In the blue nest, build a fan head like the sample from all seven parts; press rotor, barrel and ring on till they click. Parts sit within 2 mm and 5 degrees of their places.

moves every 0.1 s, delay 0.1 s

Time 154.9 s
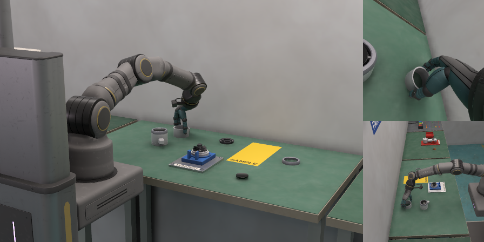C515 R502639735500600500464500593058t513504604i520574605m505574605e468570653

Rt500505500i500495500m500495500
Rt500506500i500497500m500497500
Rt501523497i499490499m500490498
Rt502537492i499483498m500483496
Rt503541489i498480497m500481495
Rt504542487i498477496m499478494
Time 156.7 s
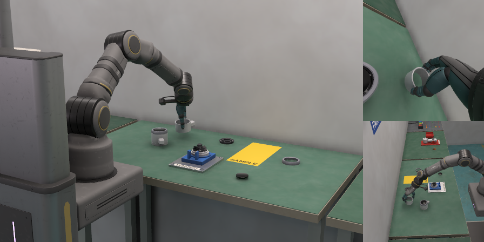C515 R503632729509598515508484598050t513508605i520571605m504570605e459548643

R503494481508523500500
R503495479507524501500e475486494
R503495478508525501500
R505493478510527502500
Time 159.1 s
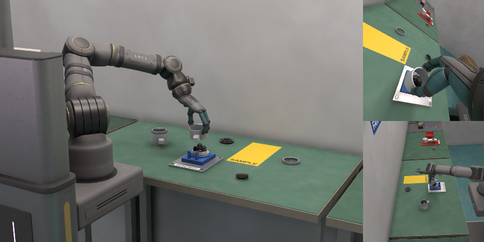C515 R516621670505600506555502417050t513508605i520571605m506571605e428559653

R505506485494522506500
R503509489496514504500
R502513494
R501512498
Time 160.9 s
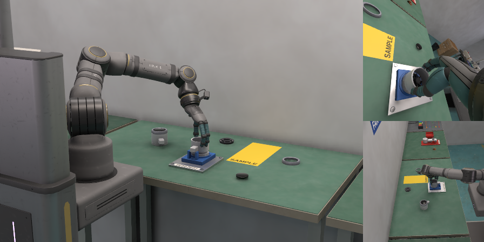C515 R517630666500600500535500406050t513508605i520571605m506571605e436565657

hold
R501503500
hold
hold
R501505500t505546484i497474495m499476493
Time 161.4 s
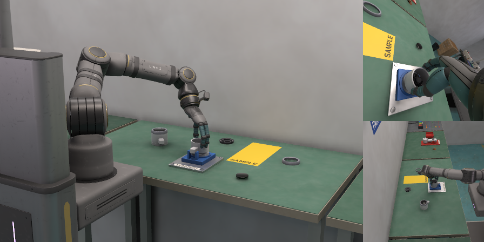C515 R517630666500600500535500406050t513508605i520571605m506571605e436565658

R500507500t506549481i497472494m499474492
R500508500t506549480
R500509500
R501511500
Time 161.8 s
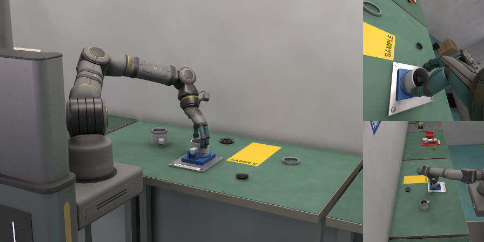C515 R517631666500600500535500406049t513508605i520570605m505570605e436566658

R501512500
R500513500
R500512500
hold
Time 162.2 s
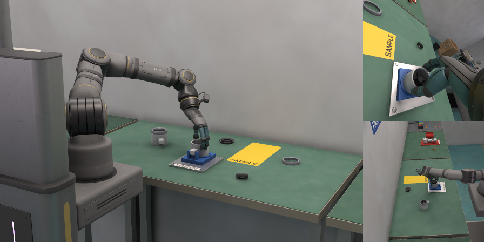C515 R517632666501600500535500406049t513508604i520570605m505570605e436566658

hold
R500507500
R500502500t503540488i499479496m500481495
R501501500t501514499i500493500m500493499
R501501500t500499500i499500500m500501500
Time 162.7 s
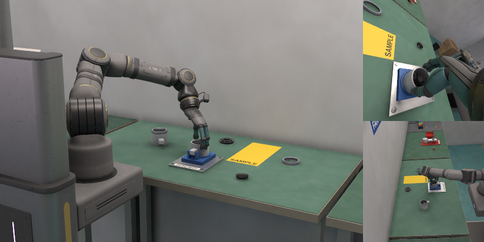C515 R517632666500600500535500406050t513507604i520570605m505570605e436566658

Rt500499500i499501500
R500501501t500499500i500502500m500502500
Rt500499500i500502500m500502500
Rt500496499i500506500m500505500
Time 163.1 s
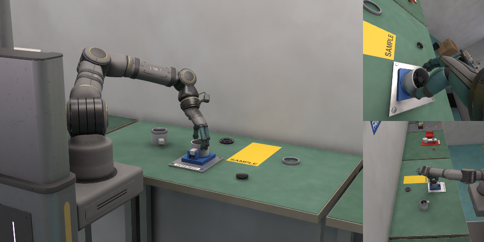C515 R517632666500600500535500406056t513504604i520573605m505573605e436566658

Rt500492499i500511500m500511500
R501499499t500494500i500508500m500508500
R501494499t500498501i500502500m500503500
R501487499t500501501i500497500m500498500
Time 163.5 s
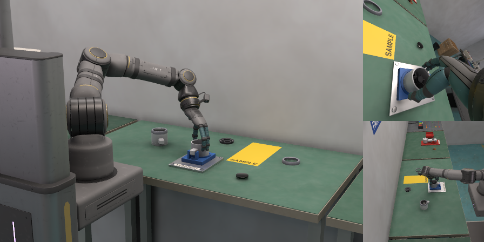C515 R517631666500600500535500406071t513498604i520582605m505581605e436566658

R500482500i500497500m500497500
R500481500
R501486500t500501500
hold
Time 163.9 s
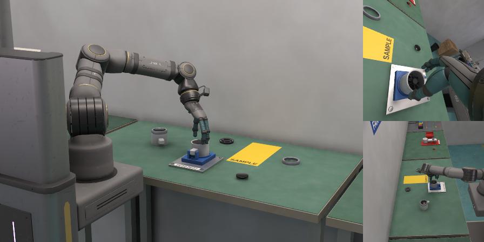C515 R517625666500600500535500406067t513499605i520579605m505579605e435563656

hold
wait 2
Rt500499500i499501500m500495500
Rt500496500i497505500m499478493
Rt500492499i495508499m499466478
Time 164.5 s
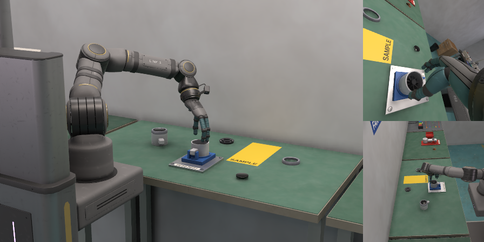C515 R517625666500600500535500406064t513498605i519581605m505570604e436563656

Rt500491499i494508499m500467466
Rm501481467
hold
hold
